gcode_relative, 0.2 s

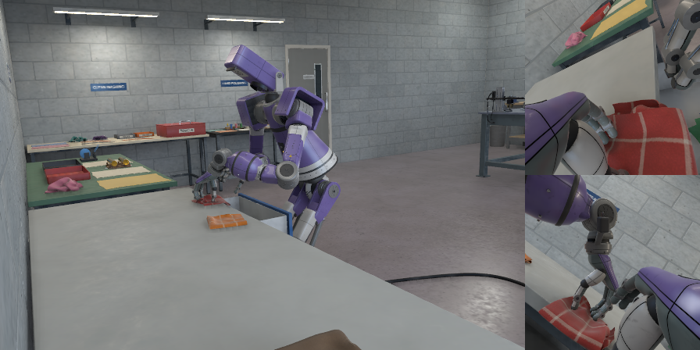R 322 -30 852, 68 13 -72, 71 14 69, 78, tips 15 1 124, 21 94 126, 4 95 126, -13 94 122. L 457 18 818, 1 -1 -100, -52 85 -1, 44, tips 15 -17 124, 21 -76 125, 4 -76 125, -12 -77 122. Base. Camera 1126 1773 1257, -47 -86 -18, -87 48 -5

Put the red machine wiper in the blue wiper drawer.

T1 G91 G1 X2.9 Y11.0 Z-10.3 A0.3 B-1.8 C-1.4 S72.6
T1 M100 (thumb) -0.4 -3.4 -0.7
T1 M100 (index) 0.0 -1.1 -0.7
T1 M100 (middle) -0.3 -3.3 0.0
T1 M100 (ring) 0.2 -2.4 0.0
T2 G91 G1 X0.0 Y0.0 Z0.0 A0.0 B0.0 C0.0 S44.1
T2 M100 (index) 0.0 0.5 0.9
